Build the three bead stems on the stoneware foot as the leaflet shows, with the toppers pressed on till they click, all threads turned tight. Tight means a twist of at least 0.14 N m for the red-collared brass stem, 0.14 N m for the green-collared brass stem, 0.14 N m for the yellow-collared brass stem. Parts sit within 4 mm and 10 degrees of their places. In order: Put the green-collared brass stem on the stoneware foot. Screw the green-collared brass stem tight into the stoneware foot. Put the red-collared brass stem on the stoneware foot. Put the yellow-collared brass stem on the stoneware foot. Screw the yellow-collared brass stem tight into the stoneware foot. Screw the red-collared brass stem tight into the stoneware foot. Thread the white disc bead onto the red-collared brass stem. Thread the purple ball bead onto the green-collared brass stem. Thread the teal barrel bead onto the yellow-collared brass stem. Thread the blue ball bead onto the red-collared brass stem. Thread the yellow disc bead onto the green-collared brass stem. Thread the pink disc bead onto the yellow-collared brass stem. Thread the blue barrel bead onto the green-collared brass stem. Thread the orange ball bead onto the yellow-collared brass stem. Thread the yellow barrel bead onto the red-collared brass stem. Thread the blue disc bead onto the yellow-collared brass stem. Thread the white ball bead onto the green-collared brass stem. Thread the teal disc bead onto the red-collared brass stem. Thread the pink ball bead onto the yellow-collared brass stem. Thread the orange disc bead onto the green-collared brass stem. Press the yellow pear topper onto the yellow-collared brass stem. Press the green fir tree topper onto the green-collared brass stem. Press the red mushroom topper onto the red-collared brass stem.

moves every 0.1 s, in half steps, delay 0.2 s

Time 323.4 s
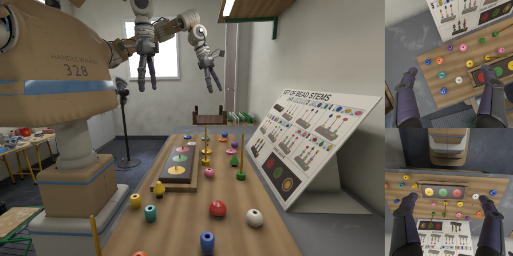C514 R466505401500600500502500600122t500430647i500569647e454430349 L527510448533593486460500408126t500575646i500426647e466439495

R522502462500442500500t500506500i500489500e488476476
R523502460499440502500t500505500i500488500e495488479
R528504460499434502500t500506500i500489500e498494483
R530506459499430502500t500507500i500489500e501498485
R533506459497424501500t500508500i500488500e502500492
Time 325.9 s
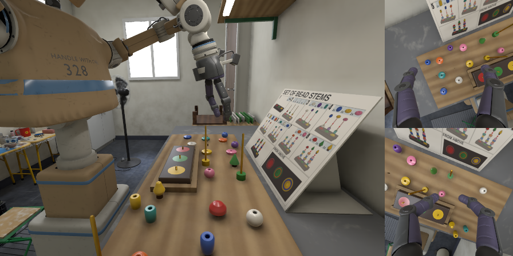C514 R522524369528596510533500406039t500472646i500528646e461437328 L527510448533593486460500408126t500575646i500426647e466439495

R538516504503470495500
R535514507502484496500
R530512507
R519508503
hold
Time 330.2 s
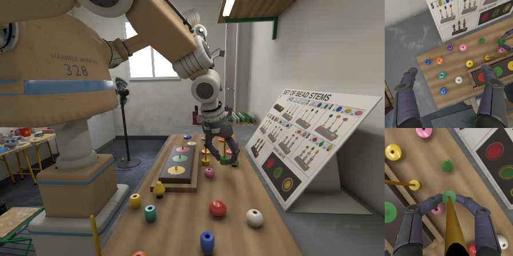C514 R522558377523593528578500437021t500482645i500519646e469462328 L527510448533593486460500408126t500575646i500426647e466439495

R409486540502452501500
R419490534501458503500
R428492530501464503500
R440494525500474500500
R450496521500484500500
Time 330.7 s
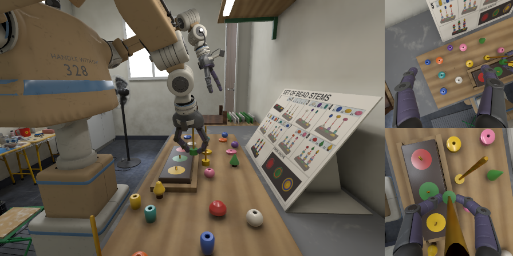C514 R499555387510593535596500473021t500482645i500519646e467453327 L527510448533593486460500408126t500575646i500426647e466439495

R463496514499490502500
R475496509502492501500
R484496505502496501500
hold
hold
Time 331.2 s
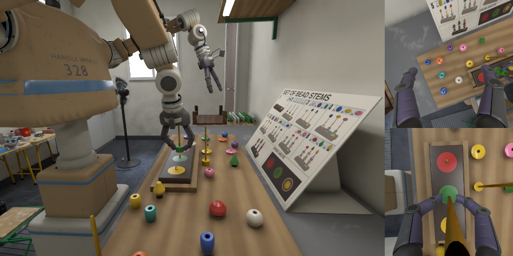C514 R489555392505593536599500485021t500482645i500519646e467451329 L527510448533593486460500408126t500575646i500426647e466439495

hold
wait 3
R501504498
R503510499498500499500
R500512500
R498510499
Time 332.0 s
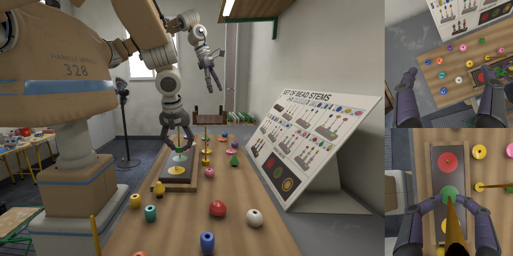C514 R489556392505593536599500485021t500482645i500519646e467451329 L527510448533593486460500408126t500575646i500426647e466439495

R496510498
R496510498
R498510499
R499508497
hold
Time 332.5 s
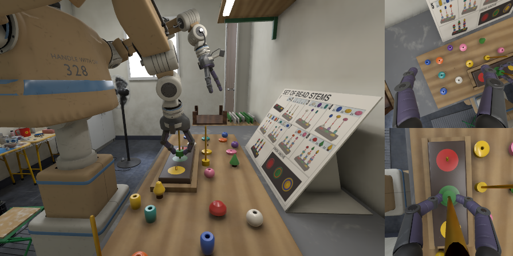C514 R489559392505593535599500485021t500482645i500519646e467454331 L527510448533593486460500408126t500575646i500426647e466439495

hold
hold
R496498498501520498500
R496502500501544498500t500519492i500472487
R496500500500572500500
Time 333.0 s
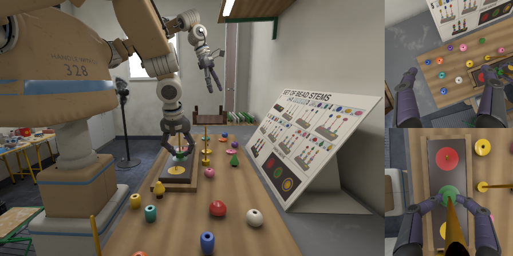C514 R490560392506593535599500484021t500481645i500519646e468455331 L527510448533593486460500408126t500575646i500426647e466439495

R495498502500592500500e504522514
R495500502500600500500
R495500502500602500500
R495500504500604500500
R496498503500600500500
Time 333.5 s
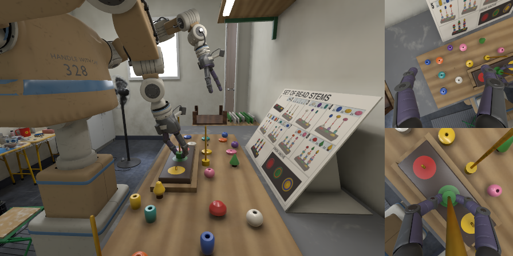C514 R489561392528593523563500423021t500481645i500519646e468458334 L527510448533593486460500408126t500575646i500426647e466439495

R496498503501582498500
R497500501498556499500t500515494i500479491
R498500499498512499500t500505499i500492498
R498498495500468500500t500499500i500501500
R499498493500428500500t500497500i500503500
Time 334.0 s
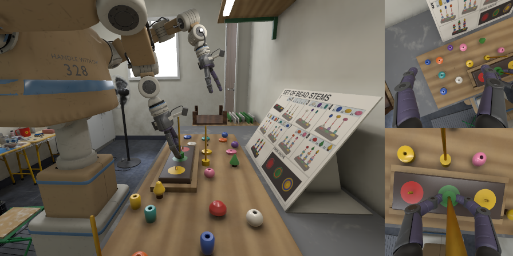C514 R489561393536593499499500400021t500481645i500519646e466463350 L527510448533593486460500408126t500575646i500426647e466439495

R500500491500402500500t500495500i500504500
R499500493500394500500t500494500i500506500
R501496494502390501500t500499500i500497501
R502496496501388503500t500499500i500497500
R504496497502392501500i500496500e498488470
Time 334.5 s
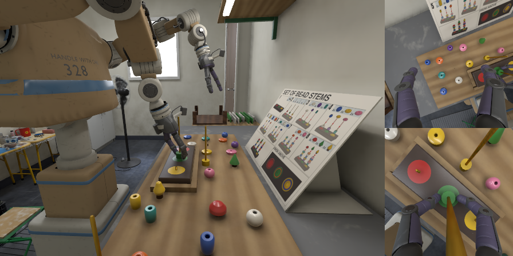C514 R489561392528593523566499425033t500475646i500524646e468460337 L527510447533593486460500408126t500575646i500426647e466439495

R504496497502410501500i500495500
R501498498502436501500e497486514
R498498499502484501500i500499500
R494498499502530501500t500507498i500490496
R491498500500572500500t500515495i500479491
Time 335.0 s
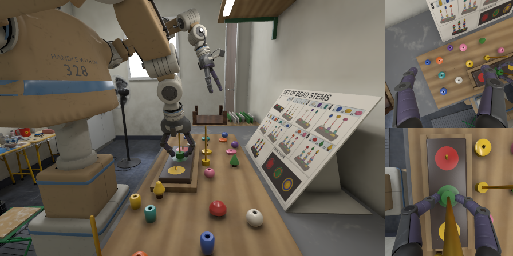C514 R490561392505594535599499489028t500475646i500519647e468456331 L527510448533593486460500408126t500575646i500426647e466439495

R490498502500596500500t500520493i500471486e503518511
R489498503500608500500i500473487
R491498504501610498500t500518493i500472486
R493498505501608498500
R495498506500604500500
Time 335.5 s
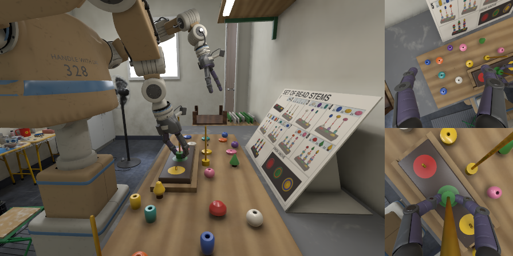C514 R489561392529593521558500419021t500480645i500517646e468458337 L527510447533593486460500408126t500575646i500426647e466439495

R497498505500588500500e491534568
R498498504500562500500t500513496i500478491
R497498501500514500500t500504499i500492498e500516509
R498498499498468499500t500499500i500501500
R498498495500430500500t500497500i500503500
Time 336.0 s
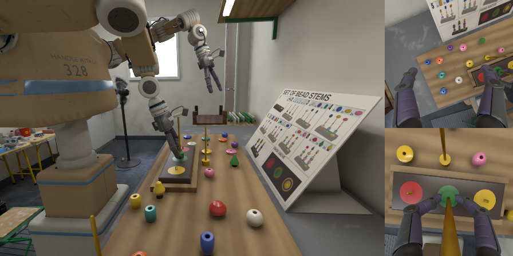C514 R489561393536593500500500400021t500480645i500518646e467464349 L527510448533593486460500408126t500575646i500426647e466439495

R499498493500404500500t500495500i500504500
R502498492500392500500
R501498494502392501500t500503501i500495500
R503496495502392501500t500503501i500495500
R505496496502392501500t500503501
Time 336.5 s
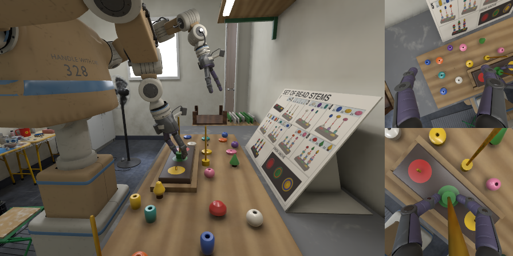C514 R489561392527593522566499425031t500475645i500522646e469461336 L527510448533593486460500408126t500575646i500426647e466439495

R504498497502412501500t500505500i500501500e498490490
R500498500502438501500t500503500e496472529
R498496499500486500500t500508497i500488496
R496496498500532500500t500514494i500475490e498490512
R494498499500572500500t500520491i500468485
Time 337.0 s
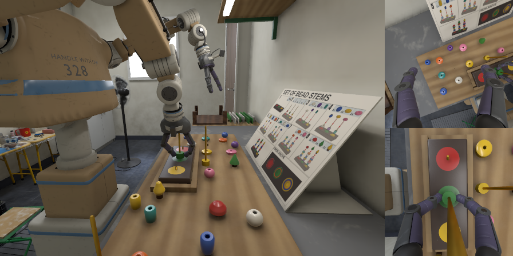C514 R490561392504593535599500489025t500479647i500521647e468457330 L527510447533593486460500408126t500575646i500426647e466439495

R491498500500596500500t500517493i500473488e503518511
R493498501500606500500t500514494i500478490e504526527
R492498503500608500500t500516493i500475489
R494498503500610500500t500518492i500472487
R495498504500606500500t500520491i500471486
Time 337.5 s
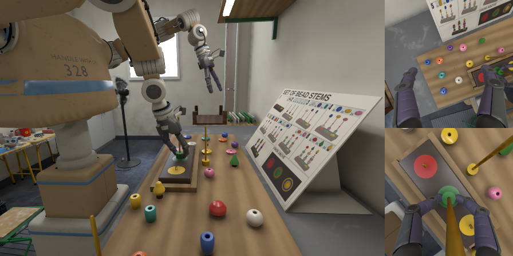C514 R490561393527593524567500425022t500480646i500518646e468458334 L527510448533593486460500408126t500575646i500426647e466439495

R496498503500588500500t500519492e492534563
R496496503500562500500t500515494i500478490
R496496498500514500500t500505499i500492498
R497498496500468500500t500499500i500501500
R498498495500428500500t500497500i500503500
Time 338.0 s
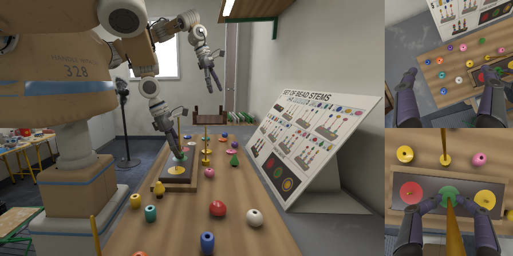C514 R489561393536593500501499400022t500480646i500519646e466464350 L527510448533593486460500408126t500575646i500426647e466439495

R499498493500404500500t500495500i500505500
R499498493502394501500t500493500i500507500
R501496494501390503500t500504500i500495500
R503496495502390501500t500505500i500495500
R503498495502394501500t500505500
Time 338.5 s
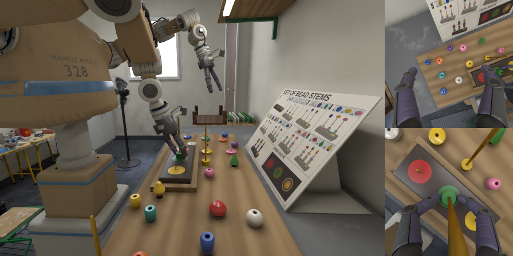C514 R489561393527593523566499425034t500474646i500525647e469461336 L527510448533593486460500408126t500575646i500426647e466439495

R502498496502412501500t500501500i500499500
R501498498500436500500t500507498i500488496e497476528
R500496500500464500500t500515494i500477490e496470538
Rt500520491i500470485
Ri500471486
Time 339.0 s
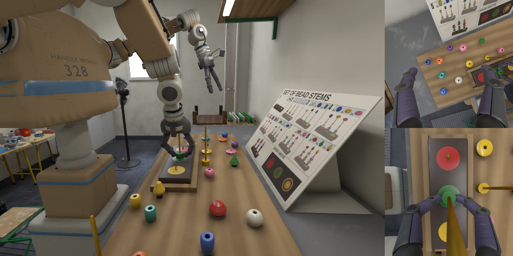C514 R490561392503594535600499492023t500480646i500519647e468457329 L527510447533593486460500408126t500575646i500426647e465439495

Rt500520492i500471486
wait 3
R498496499
hold
hold
R498494499500522500500
R496494500500546500500
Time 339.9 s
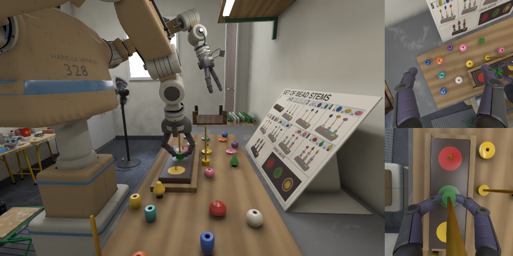C514 R490561392502593536600500494021t500481645i500518646e468455332 L527510448533593486460500408126t500575646i500426647e466439495

R496496500500574500500
R493496501500596500500e503518506
R493496501501606498500
R494496503501606498500
R495496504500610500500
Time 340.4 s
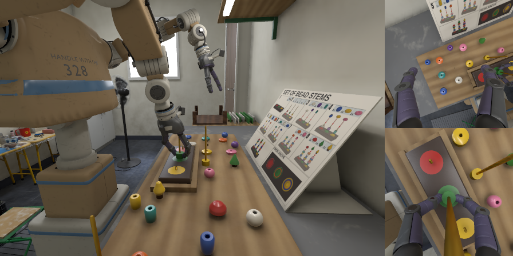C514 R489561392521593528580500440021t500481646i500518646e468457332 L527510448533593486460500408126t500575646i500426647e466439495

R495494504500606500500
R496494503501588498500e493534562
R497496501500560500500t500515494i500478491
R498496499500514500500t500505498i500492497
R497496496498468499500t500499500i500501500
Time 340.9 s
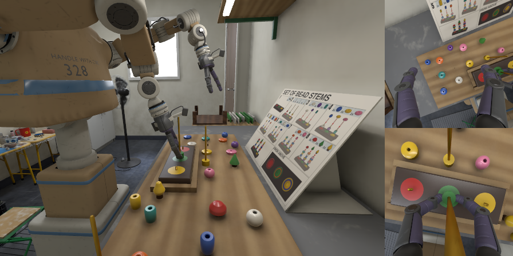C514 R489561393536593502505500400021t500481646i500518646e467463348 L527510448533593486460500408126t500575646i500426647e466439495

R499496493500428500500t500497500i500503500
R499496493500404500500t500495500i500504500
R501496494500394500500t500494500i500506500
R501498494499392502500t500499500i500496500
R502498496501390503500t500499500i500495500
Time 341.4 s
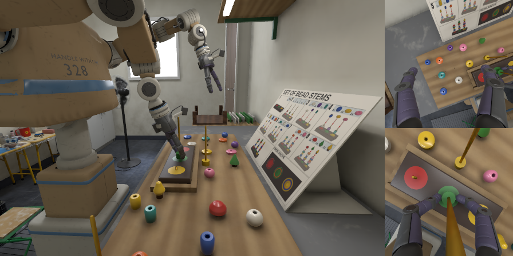C514 R489561393532593518551499414030t500476646i500522647e468461340 L527510447533593486460500408126t500575646i500426647e466439495

R502496496502394501500i500495500
R502496496502412501500i500495500
R498498499502440501500t500502500i500496499e496476525
R496498500502488501500t500509498i500487496e495470531
R494496499500532500500t500516495i500478490
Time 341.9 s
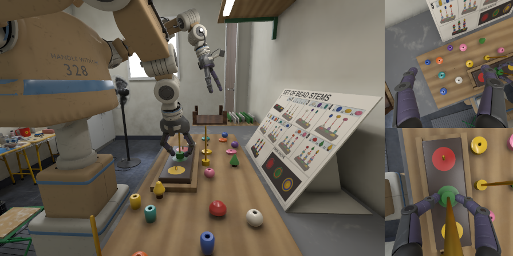C514 R490561392506594535599499484028t500474646i500519647e469459328 L527510447533593486460500408126t500575646i500426647e466439495

R491498500500572500500t500519493i500471486
R491498500500598500500i500471485e504522505
R490496502500608500500t500518493i500470485
R492496503501610498500
R493496505501612498500
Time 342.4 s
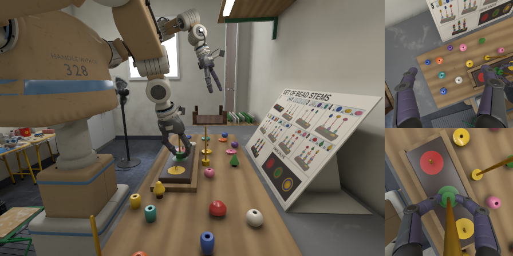C514 R490561392521594528580500440021t500480645i500518646e468456332 L527510448533593486460500408126t500575646i500426647e466439495

R493496505501608498500
R495496506501588498500e492536563
R495496504501562498500t500513495i500477490e495538540
R496496500501516498500t500504499i500492498
R496496498500470500500t500499500i500501500
